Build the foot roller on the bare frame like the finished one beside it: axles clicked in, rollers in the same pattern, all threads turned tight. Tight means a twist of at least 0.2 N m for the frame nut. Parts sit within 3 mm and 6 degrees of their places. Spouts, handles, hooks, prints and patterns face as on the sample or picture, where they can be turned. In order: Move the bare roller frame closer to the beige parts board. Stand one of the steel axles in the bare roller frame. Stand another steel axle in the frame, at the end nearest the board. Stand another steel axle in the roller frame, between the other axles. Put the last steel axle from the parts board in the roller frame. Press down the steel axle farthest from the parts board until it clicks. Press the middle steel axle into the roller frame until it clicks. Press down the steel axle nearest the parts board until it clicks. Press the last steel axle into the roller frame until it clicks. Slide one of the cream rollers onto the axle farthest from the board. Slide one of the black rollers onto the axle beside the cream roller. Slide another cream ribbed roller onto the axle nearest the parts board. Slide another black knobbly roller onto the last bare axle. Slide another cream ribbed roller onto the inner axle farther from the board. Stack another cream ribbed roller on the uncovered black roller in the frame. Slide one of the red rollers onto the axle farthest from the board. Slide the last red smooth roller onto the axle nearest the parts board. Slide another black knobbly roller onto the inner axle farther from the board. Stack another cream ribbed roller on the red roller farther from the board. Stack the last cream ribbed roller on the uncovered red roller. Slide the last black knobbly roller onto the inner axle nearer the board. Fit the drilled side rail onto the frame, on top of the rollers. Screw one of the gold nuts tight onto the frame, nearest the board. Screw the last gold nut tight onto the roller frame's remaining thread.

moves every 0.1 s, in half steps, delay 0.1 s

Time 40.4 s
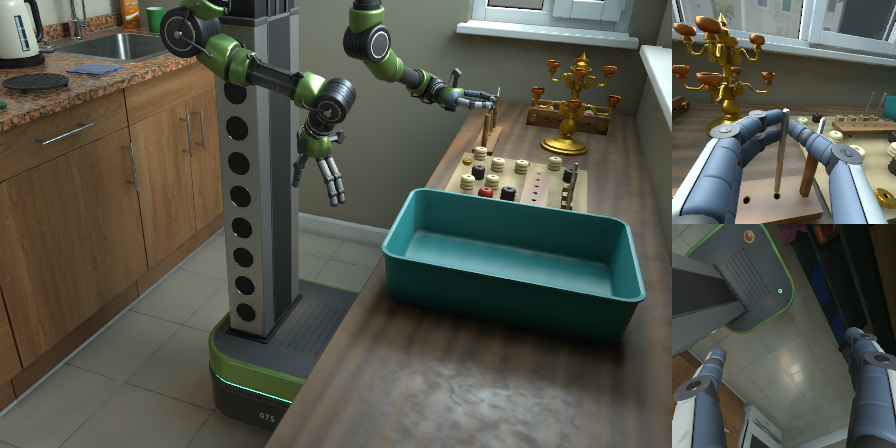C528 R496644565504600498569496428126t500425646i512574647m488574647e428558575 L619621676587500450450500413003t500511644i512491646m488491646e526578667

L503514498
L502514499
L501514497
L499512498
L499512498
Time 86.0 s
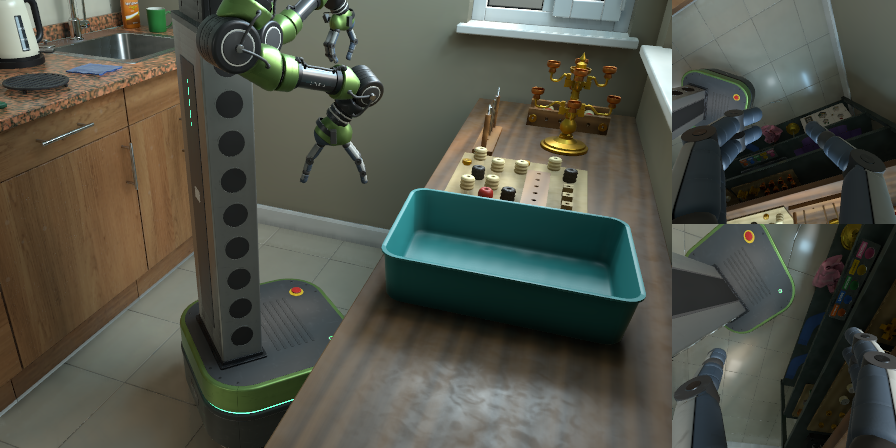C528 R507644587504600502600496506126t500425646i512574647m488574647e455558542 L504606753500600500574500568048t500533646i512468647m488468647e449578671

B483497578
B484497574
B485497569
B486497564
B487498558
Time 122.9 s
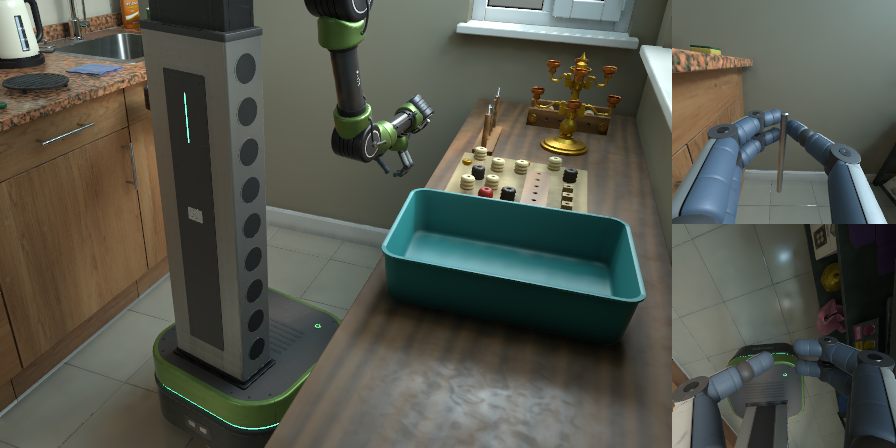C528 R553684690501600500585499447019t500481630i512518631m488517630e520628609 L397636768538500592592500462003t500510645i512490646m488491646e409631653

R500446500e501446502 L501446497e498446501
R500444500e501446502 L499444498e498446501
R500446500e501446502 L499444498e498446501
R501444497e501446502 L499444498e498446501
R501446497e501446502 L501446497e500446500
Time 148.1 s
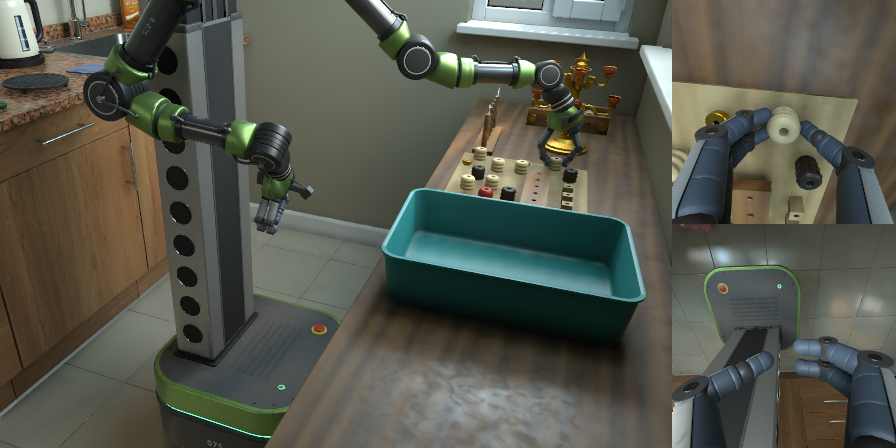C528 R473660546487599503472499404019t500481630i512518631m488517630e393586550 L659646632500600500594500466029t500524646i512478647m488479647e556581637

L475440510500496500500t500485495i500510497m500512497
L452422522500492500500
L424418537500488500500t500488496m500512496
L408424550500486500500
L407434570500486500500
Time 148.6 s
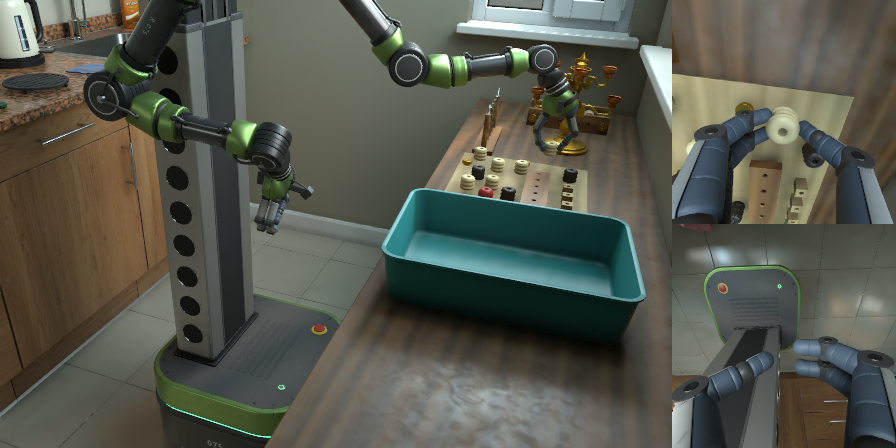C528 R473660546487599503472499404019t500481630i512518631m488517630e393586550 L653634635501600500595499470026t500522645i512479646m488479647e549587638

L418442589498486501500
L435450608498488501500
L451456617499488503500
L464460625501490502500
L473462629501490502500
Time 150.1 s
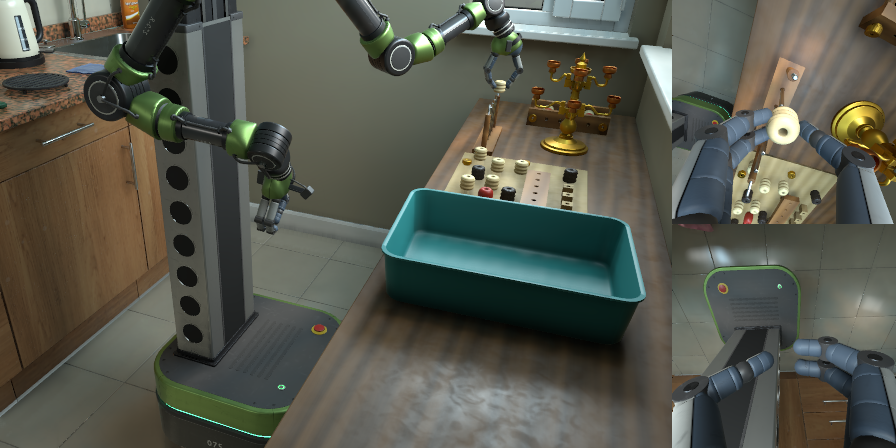C528 R473660546487599503472499404019t500481630i512518631m488517630e393586550 L632612705500600500600500493026t500522645i512479646m488479647e543585667

L498500501
hold
hold
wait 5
L496496498
hold
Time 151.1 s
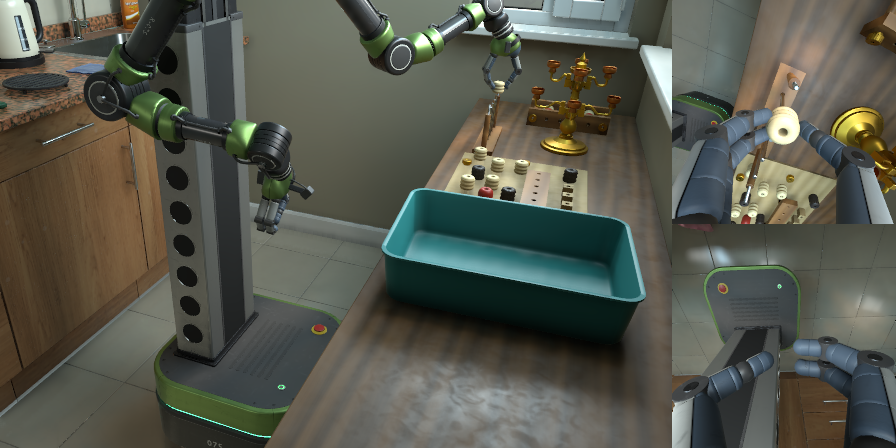C528 R473660546487599503472499404019t500481630i512518631m488517630e393586550 L632613707500600500600500495026t500522645i512479646m488479647e543585667

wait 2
L496504498
L495510496
L495518496
L495526496
L496538498
L496552498
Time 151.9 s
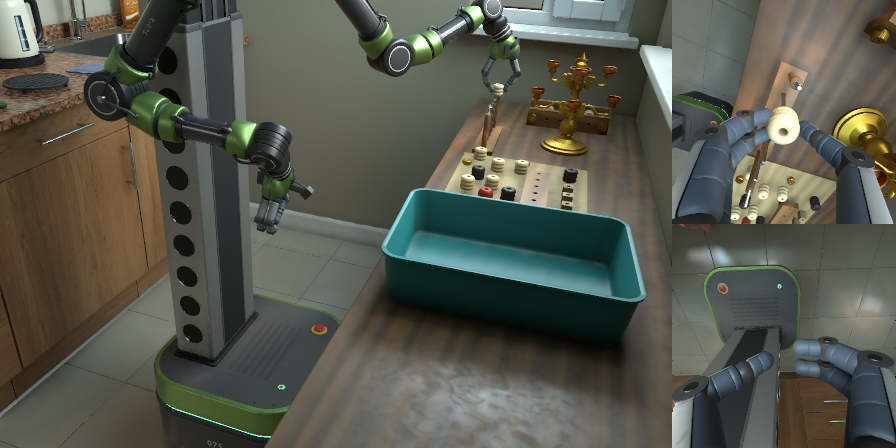C528 R473660546487599503472499404019t500481630i512518631m488517630e393586550 L631616706500600500600500495026t500522645i512479646m488479647e542586667

L499572498
L499592498
L497602499
L497600499
L496578498
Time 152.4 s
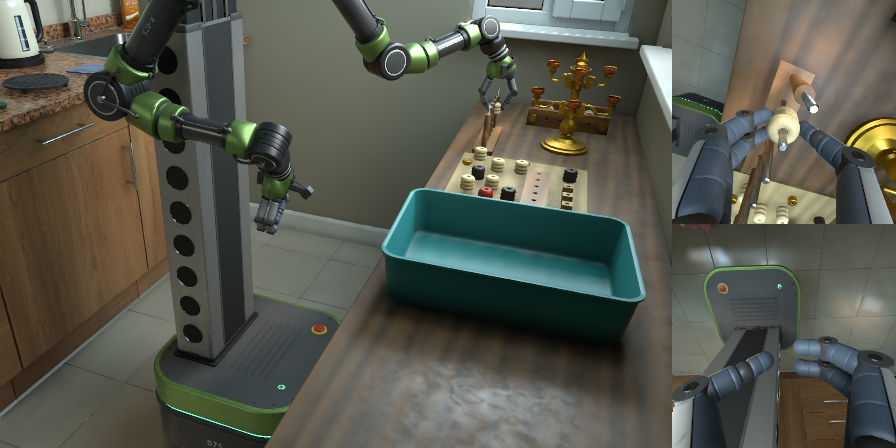C528 R473660546487599503472499404019t500481630i512518631m488517630e393586550 L631632706500600500600500495026t500522645i512479646m488480647e539589665

L496552498
L496526498
hold
hold
hold
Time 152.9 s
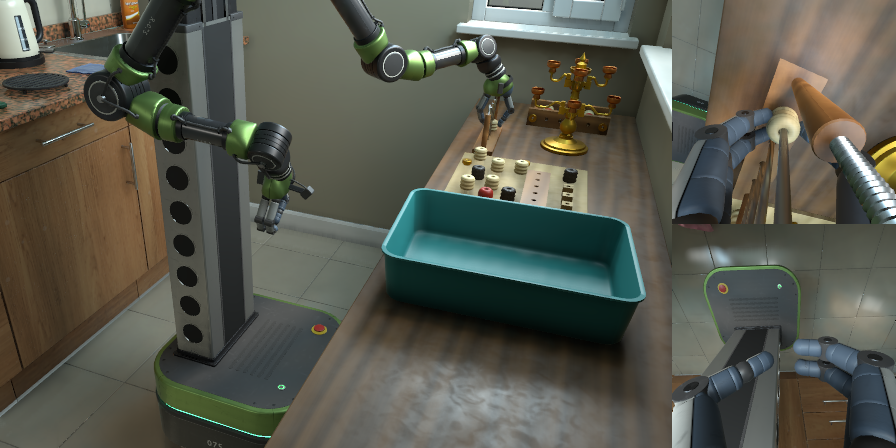C528 R473660546487599503472499404019t500481630i512518631m488517630e393586550 L631644706500600500600500495026t500523645i512479646m488480647e538590665

L499496498t500491497i500507498m500508498
L499494498t500497499i500502499m500503499
L499492498t500501500i500499500m500499500
L499488498t500502500i500498500m500498500
L499480498t500503500i500497500m500497500
L497466499500502500500t500504500i500496500m500496500
L497434499500504500500t500510500i500489500m500488500
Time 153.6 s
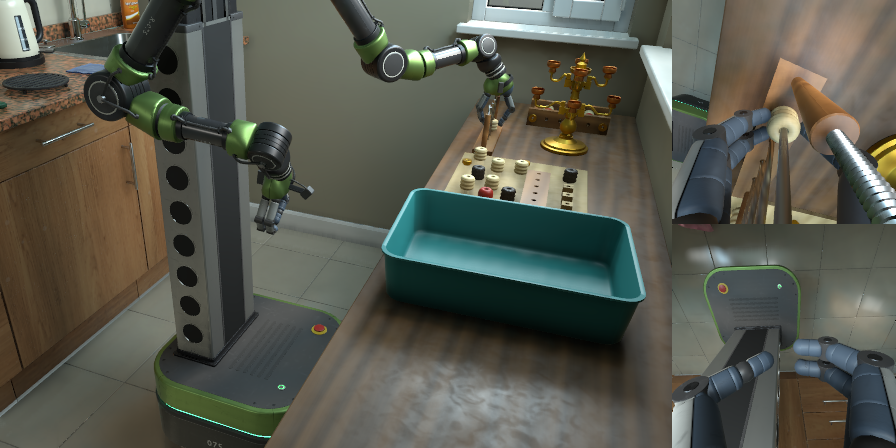C528 R473660546487599503472499404019t500481630i512518631m488517630e393586550 L631642706500600500600500495031t500525645i512477647m488478647e538590664

L497402499499508498500
L500376500499510498500t500506500
L498368497500512500500
L501376483500512500500
L500398461500514500500
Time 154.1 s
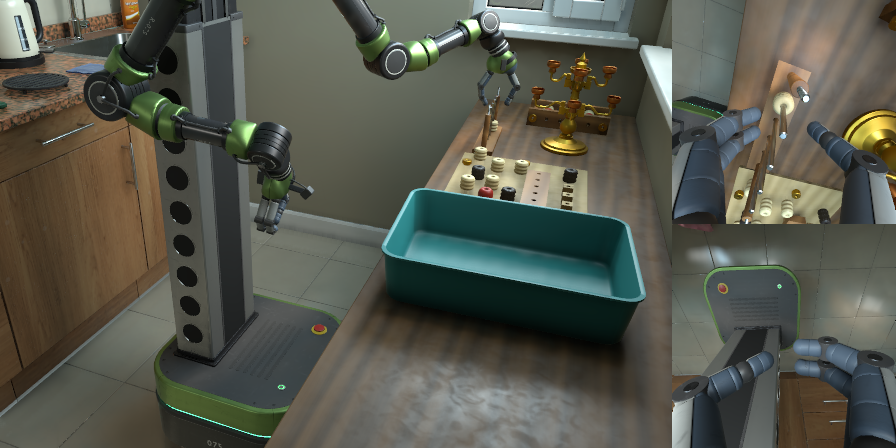C528 R473660546487599503472499404019t500481630i512518631m488517630e393586550 L631623706501600500599499489052t500535645i512466647m488466647e540588666

L506438426500514500500
L507474396500514500500
L510502375498512501500
L512512367498512501500
L511518362498512501500
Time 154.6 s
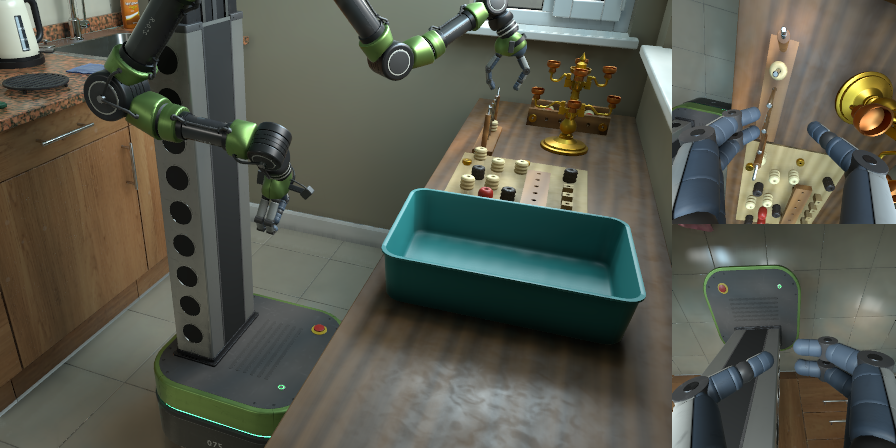C528 R473660546487599503472499404019t500481630i512518631m488517630e393586550 L632611690501600500598499479052t500535645i512466647m488466647e542588661

L513518361500512500500
L513520361500510500500
L517518363500510500500
L520520364500510500500
L525522365500512500500
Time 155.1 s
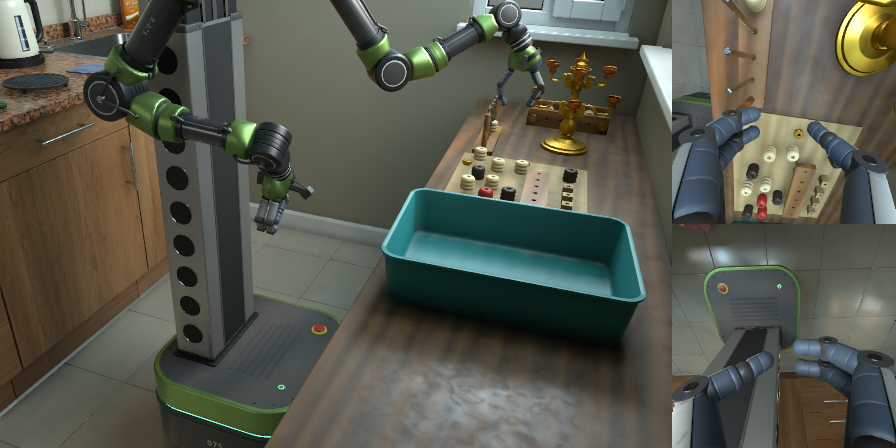C528 R473660546487599503472499404019t500481630i512518631m488517630e393586550 L635615661500600500596500472052t500535645i512466647m488466647e540592649

L532524368500512500500
L538526371499512498500
L550528377499514498500
L563532386499516498500
L578536397499516498500
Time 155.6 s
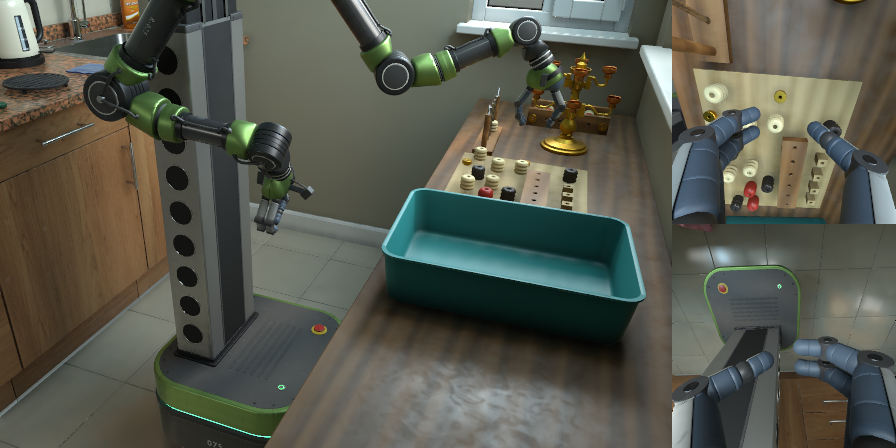C528 R473660546487599503472499404019t500481630i512518631m488517630e393586550 L642620633500600500593500463052t500535645i512466647m488466647e544591638

L587540408499514498500
L585552422499514498500
L573562437499512498500
L548562460499510498500
L525552481499506498500
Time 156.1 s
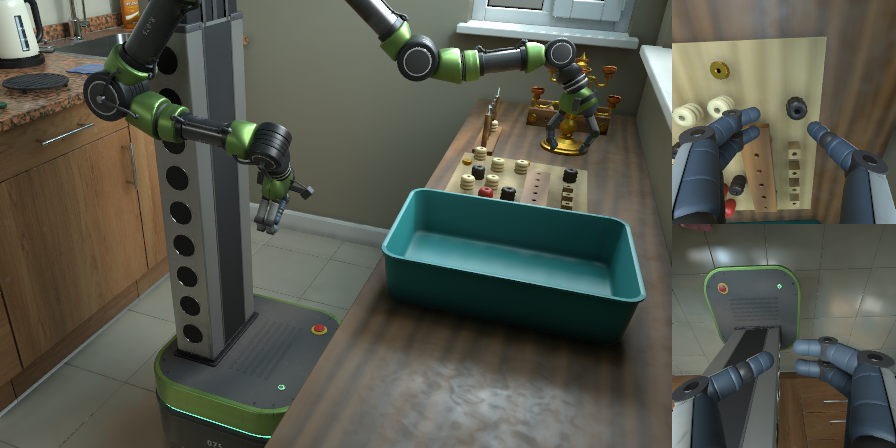C528 R473660546487599503472499404019t500481630i512518631m488517630e393586550 L659631613500600500588500453052t500535645i512466647m488466647e558578630

L507532496
hold
L498502501
hold
hold
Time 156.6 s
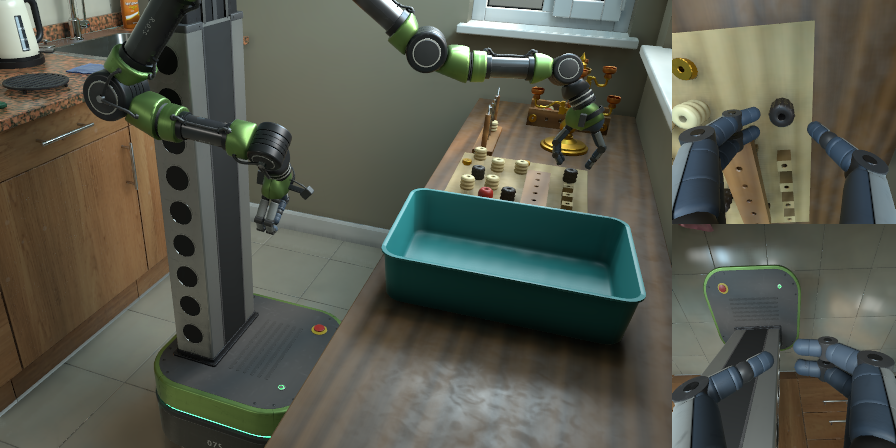C528 R472660546488599503472499404019t500481630i512518631m488517630e393586550 L662638611500600499587500451052t500535645i512466647m488466647e561574629

L499518503t500496500i500504500m500505500
L499538506t500495500i500505500
L499546506i500505500m500506500
L498538504t500495500i500505500m500506500
L498520501t500495500i500505500m500506500
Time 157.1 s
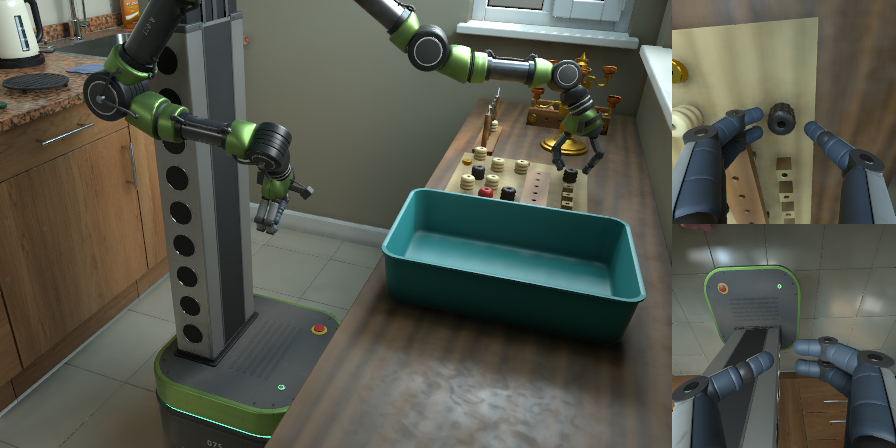C528 R473660546487599503472499404019t500481630i512518631m488517630e393586550 L663643611500600499587500451044t500531645i512470647m488470647e562573629

L497508499t500495500i500505500m500506500
Lt500495500i500505500m500506500
Lt500495500i500505500m500506500
Lt500495500i500505500m500506499
L498496501t500501500i500505500m500501499
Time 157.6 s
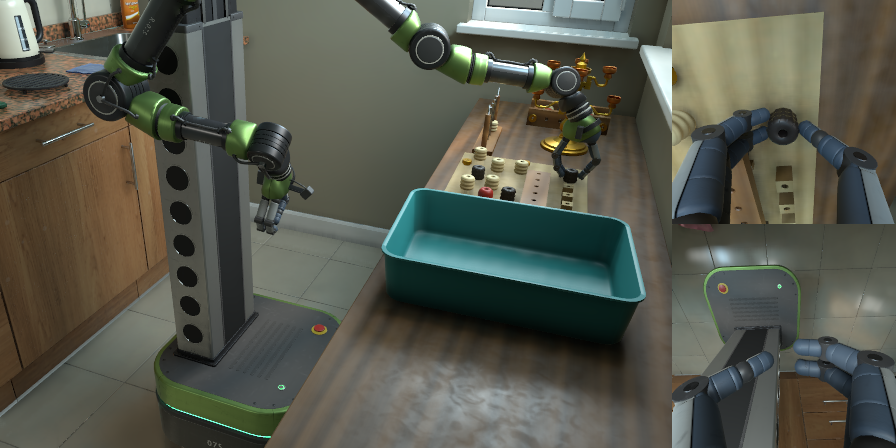C528 R473660546487599503472499404019t500481630i512518631m488517630e393586550 L663646611500600499587500451030t500524645i512477647m488477647e563572629

L498484501t500499500i500501500m500503499
L495466503500498500500t500493498i500503499m500506498
L476442511500494500500t500487496i500506498m500509498
L450426526500490500500t500489497
L422426542500488500500t500490497
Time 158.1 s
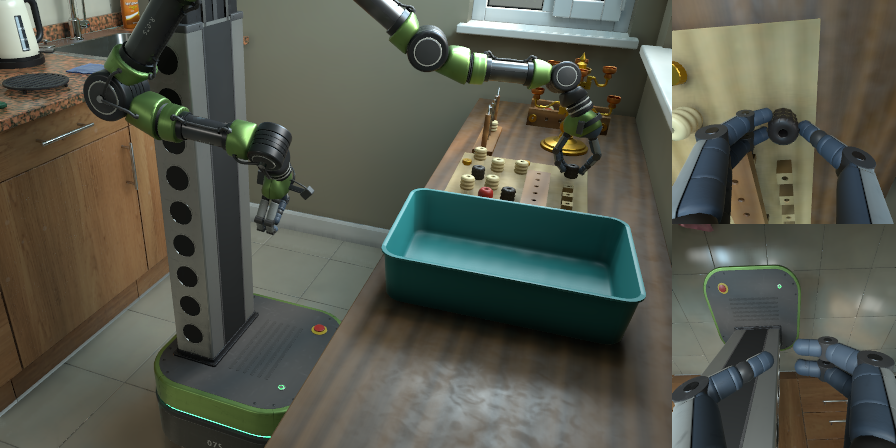C528 R473660546487599503472499404019t500481630i512518631m488517630e393586550 L662642612500600499588499452028t500523645i512479647m488478647e561575630

L404432555500486500500t500490497i500508498m500511497
L400442570501486502500t500488496i500509497m500512496
L406448582501484502500t500487496m500513496
L422452598501484502500i500509497
L435458608501484502500
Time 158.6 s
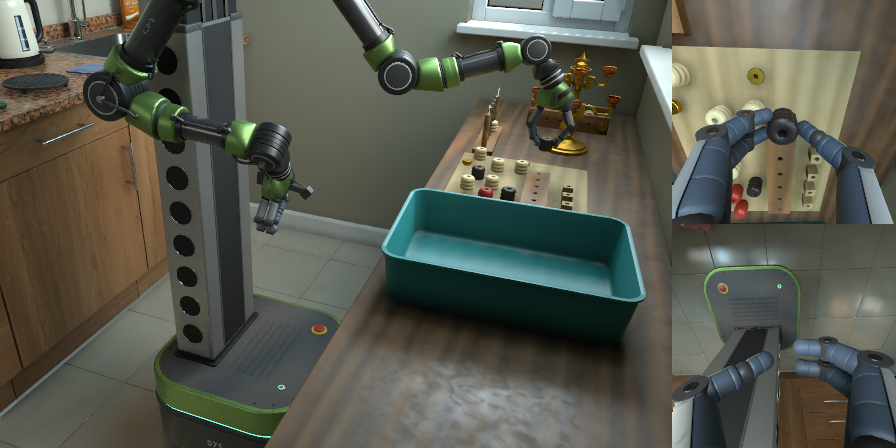C528 R472660546487599503472499404019t500481630i512518631m488517630e393586550 L644628624501600499592499461027t500522645i512479647m488478647e543591635

L448460619501486502500
L457464623501488502500
L465466627501488502500
L470470628501488502500
L476470629500488500500
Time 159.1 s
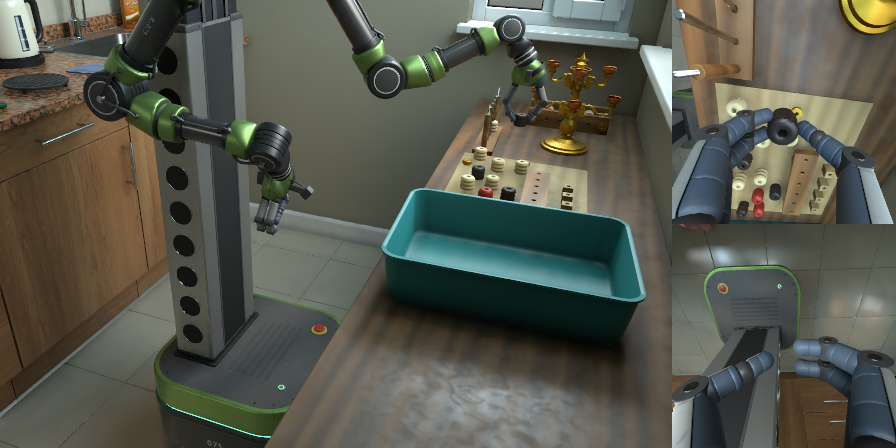C528 R473660546487599503472499404019t500481630i512518631m488517630e393586550 L634620649501600500596499470027t500522645i512480647m488478647e537595644

L479470630500488500500
L480470632500488500500
L480472629501488502500
L481474626501488502500
L483480618500490500500
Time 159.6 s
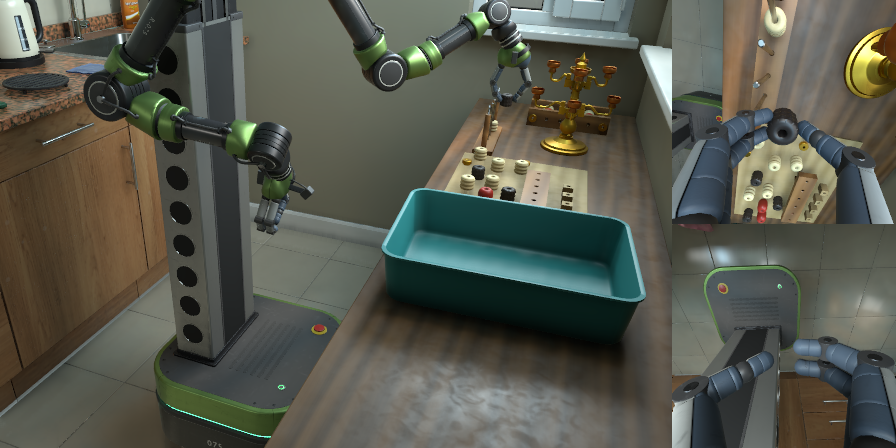C528 R473660546487599503472499404019t500481630i512518631m488517630e393586550 L630614677500600500598499479027t500522645i512480647m488478647e538593655

L485492592500490500500
L488506561500492500500
L493508529
hold
hold
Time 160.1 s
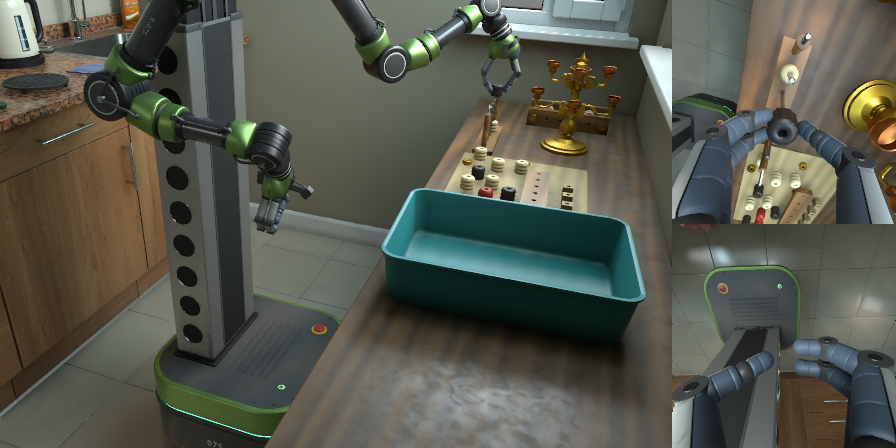C528 R473660546487599503472499404019t500481630i512518631m488517630e393586550 L628613696500600499599500486027t500522645i512480647m488478647e539590662

L498498497502500499500
hold
hold
hold
hold
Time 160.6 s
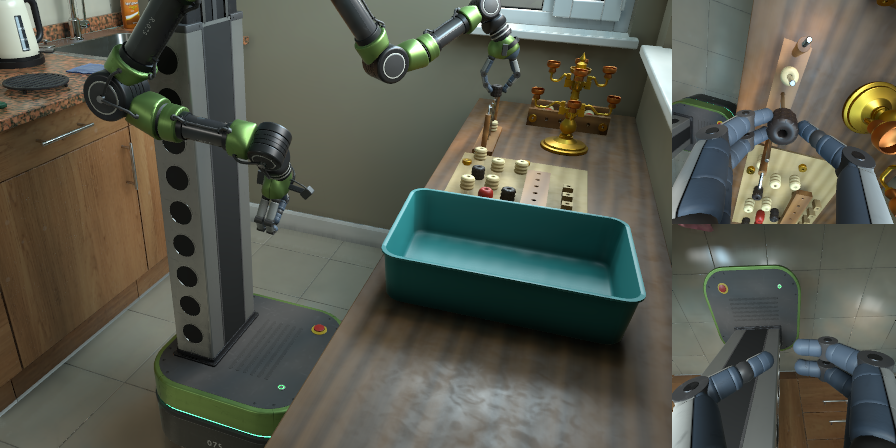C528 R473660546487599503472499404019t500481630i512518631m488517630e393586550 L628613696500600500599500486027t500522645i512480647m488478647e539590662

hold
L497502499
L496510501
L496518501
L496526501
L497538499
L497552499
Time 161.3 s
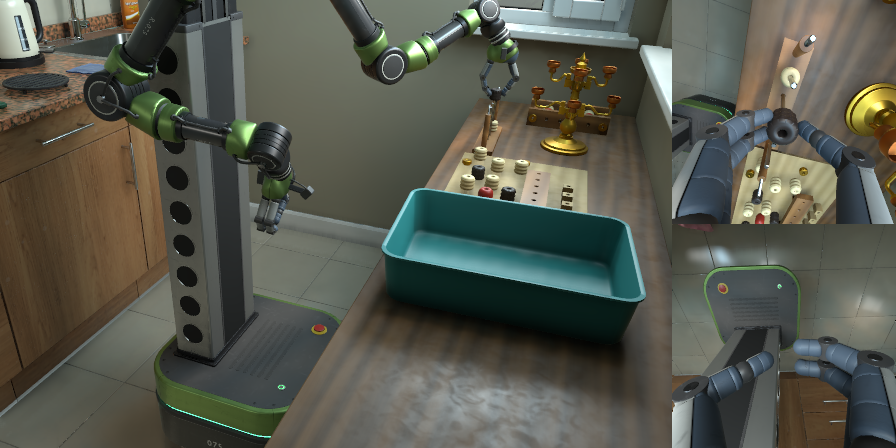C528 R473660546487599503472499404019t500481630i512518631m488517630e393586550 L628617696500600500599500486027t500522645i512480647m488478647e538591662

L497574499
L496592498
L496602498
L499598498
L499578498
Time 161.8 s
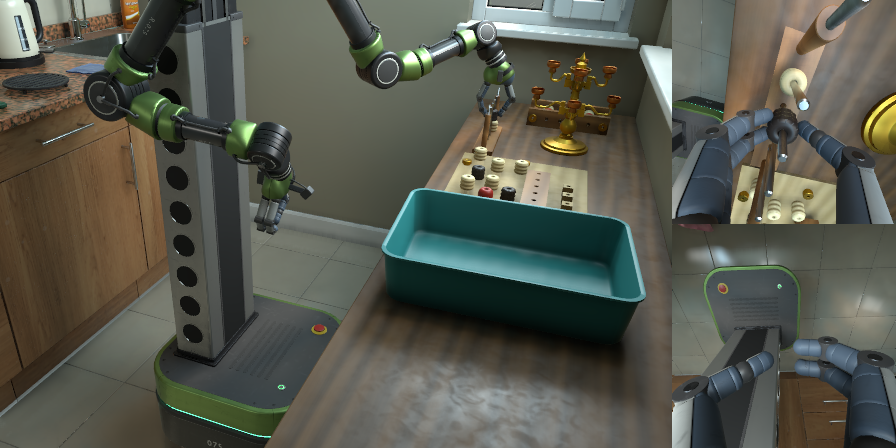C528 R473660546487599503472499404019t500481630i512518631m488517630e393586550 L627634696500600500599500486027t500522645i512480646m488479647e535593660

L499552498
L497526499
hold
hold
hold
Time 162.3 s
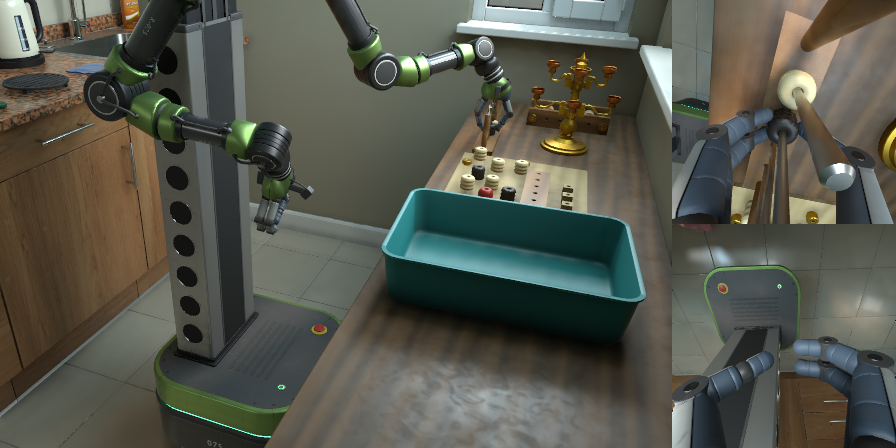C528 R473660546487599503472499404019t500481630i512518631m488517630e393586550 L627644696500600500599500486027t500522645i512480646m488479647e533594660

L499496498t500491497i500507497m500509497
L499494498t500497499i500502499m500503499
L499492498t500501500i500499500m500499500
L497490499t500502500i500498500m500498500
L497484499t500503500i500497500m500497500
L497474495500502500500t500504500i500496500m500496500
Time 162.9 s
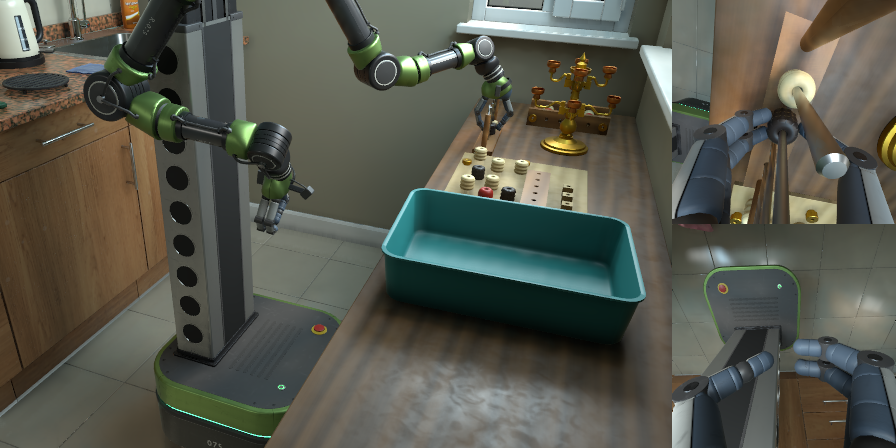C528 R473660546487599503472499404019t500481630i512518631m488517630e393586550 L628643696500600500599500486031t500525645i512478646m488476647e533594660

L494456484500512500500t500510500i500489500m500489499
L489444466500524500500
L478448435500534500500m500493500
L468462409500538500500
L460476387500540500500
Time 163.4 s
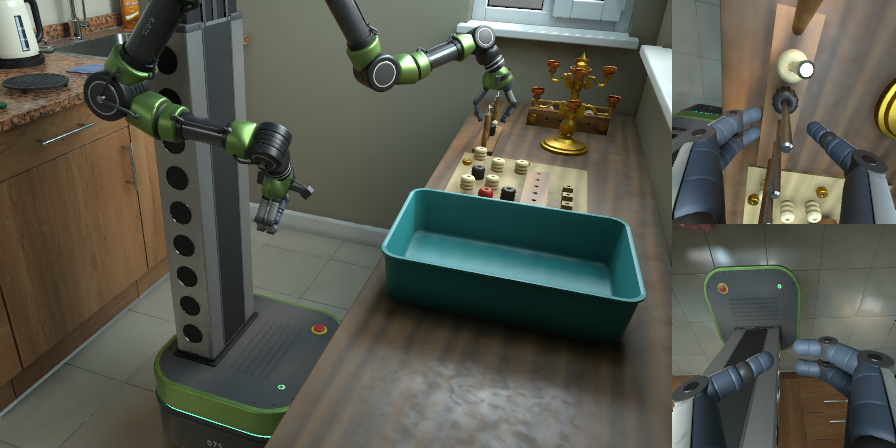C528 R473660546487599503472499404019t500481630i512518631m488517630e393586550 L625634690500600500596500472051t500535645i512467646m488466647e533595658

L460484380500540500500i500499500
L459488378498540501500
L459488378498540501500
L460490380498540501500
L461494384498540501500
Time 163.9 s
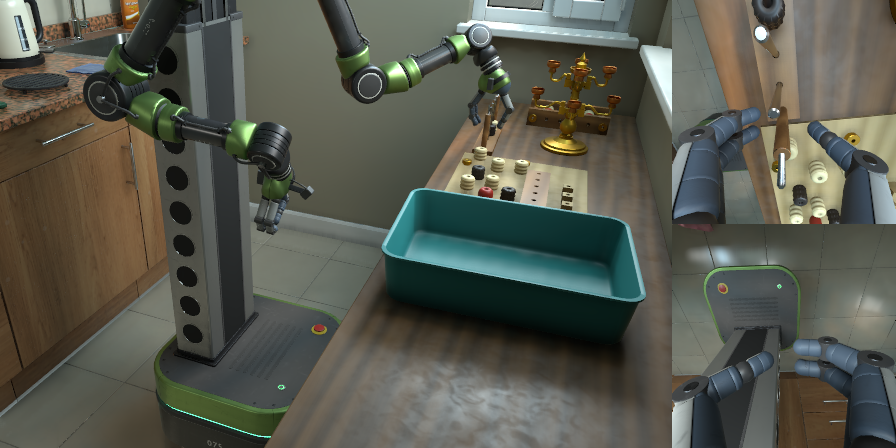C528 R473660546487599503472499404019t500481630i512518631m488517630e393586550 L617631664501600500584500445052t500535645i512466646m488465647e524601649

L468512401498540501500
L473528424498536501500
L484540455500528500500
L492538477500518500500
L498526494
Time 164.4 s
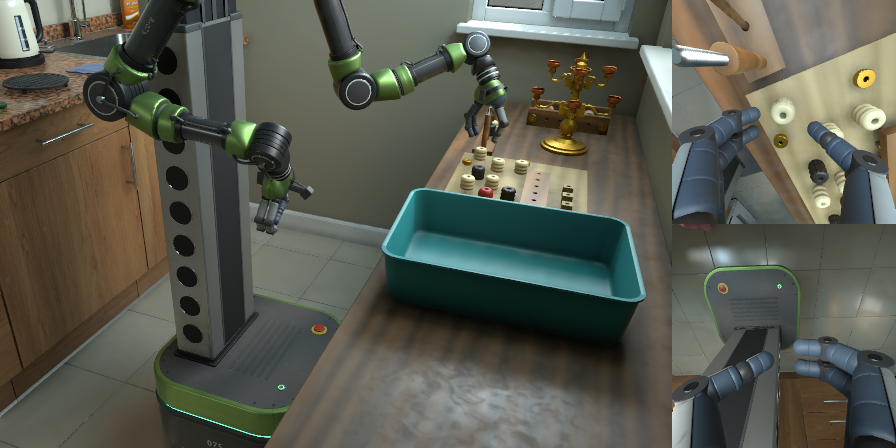C528 R473660546487599503472499404019t500481630i512518631m488517630e393586550 L611635647500600500567500426052t500535645i512466646m488465647e518603643

hold
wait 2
L497498499
hold
L497510499t500495500i500505500m500505499
L497530499
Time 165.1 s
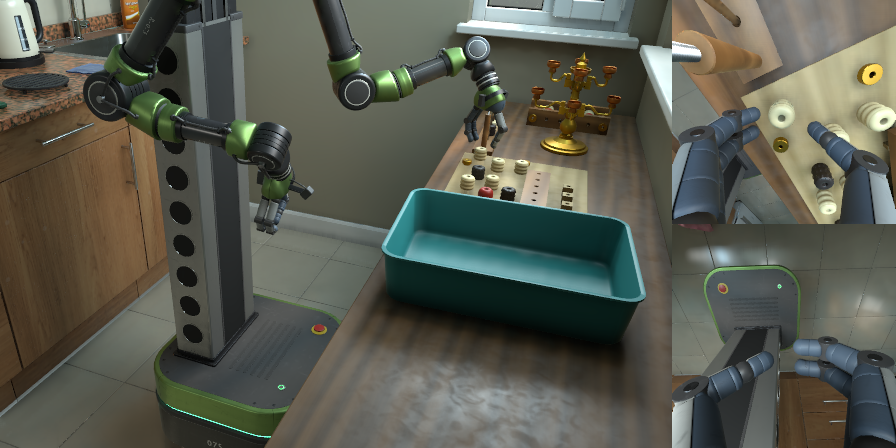C528 R473660546487599503472499404019t500481630i512518631m488517630e393586550 L611638647500600500565500424052t500535645i512466646m488465647e517604643

L497544499498500501500m500505500
L497544499t500495500i500505500m500504500
L497530499t500495500i500505500m500504500
Lt500495500i500505500m500505500
Lt500495500i500505500m500505500
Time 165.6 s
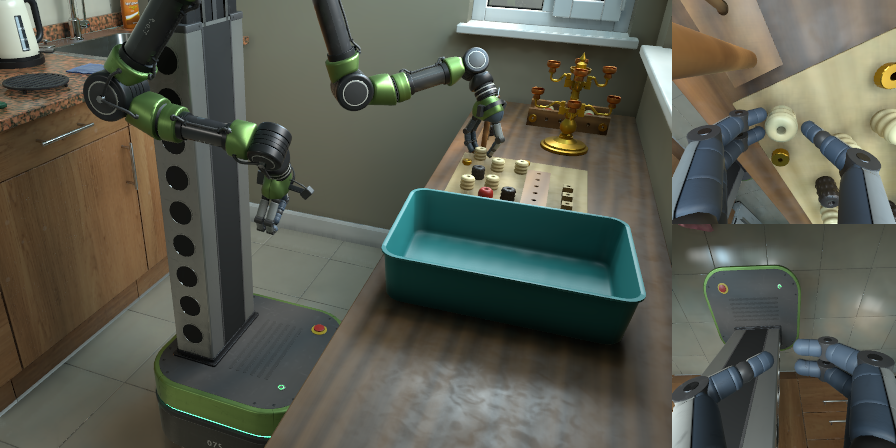C528 R473660546487599503472499404019t500481630i512518631m488517630e393586550 L611646647499600499565500424037t500527645i512474646m488472646e516604643

Lt500496500i500505500m500504500
Lt500495500i500505500m500505500
Lt500501500i500500501m500504500
Lt500501500i500499500m500501500
Lt500495498i500504498m500502499
L498500501t500489497i500508498m500505499
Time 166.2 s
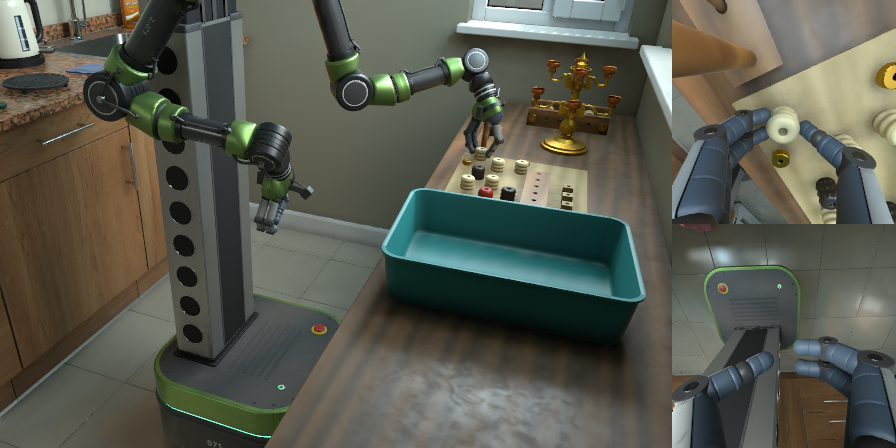C528 R473660546487599503472499404019t500481630i512518631m488517630e393586550 L610646647500600499565500424030t500525646i512477647m488478647e516604643

Lt500493498i500505499m500503499
Lt500493499i500506499m500505499
L500500500t500493498i500507498m500506498
Lt500492498i500508498
Lt500491497m500507498
